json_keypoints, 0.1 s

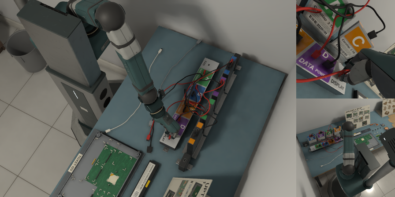R -152 -527 54, -21 -4 -98, -15 -99 7, 0, tips 12 39 125, 16 55 126, 7 45 63. Base. Camera -589 -782 1431, 35 28 -89, 49 -87 -7
{"arm": {"points": [-126.9, -522.5, 171.6, -150.8, -517.5, 53.7, -153.7, -537.2, 55.1], "thumb": [11.5, 38.6, 124.6], "index": [16.0, 55.5, 125.8], "middle": [6.8, 45.3, 63.0]}, "base": [0.0, 0.0, 0.000]}

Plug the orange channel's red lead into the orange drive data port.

{"arm": {"points": [-120.8, -521.8, 165.4, -150.6, -517.3, 48.8, -152.4, -537.1, 50.2], "thumb": [15.7, 52.0, 120.5], "index": [18.0, 43.2, 121.3], "middle": [6.8, 45.4, 63.0]}, "base": [-0.1, 0.0, 0.000]}
